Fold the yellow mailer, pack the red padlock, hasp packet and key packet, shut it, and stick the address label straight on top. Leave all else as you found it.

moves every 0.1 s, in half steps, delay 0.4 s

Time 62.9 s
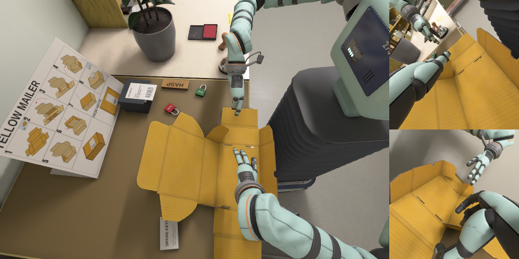C564 R524641340499599484490484402040t513503597i513576598m505536563e547608440 L522638277500600500507500400024t546413562i522380582m504371586e585615227

Lt483572537i493522515m501579474
Lt451573525i496517509m502550458
Lt458547511i499511505
Lt470525500m501503488
Lt489511497
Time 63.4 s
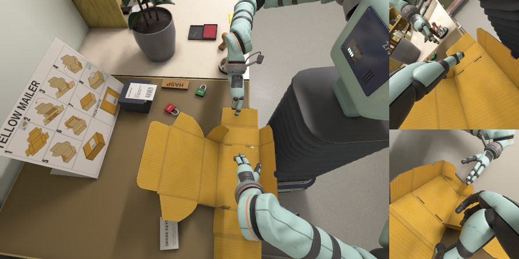C564 R524641340499599484490484402040t513503597i513576598m505536563e547608440 L522638277500600500507500400022t564437578i517392593m503413605e585615227

Lt494505498
Lm500500499
hold
L502512502
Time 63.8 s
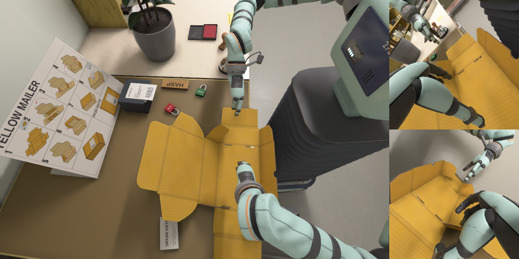C564 R524641340499599484490484402040t513503597i513576598m505536563e547608440 L522638277500600500507500400056t519505605i513410603m505463564e585615227

L499544504500502500500
L499566504
L499568504e509546524
L502566502e511546525
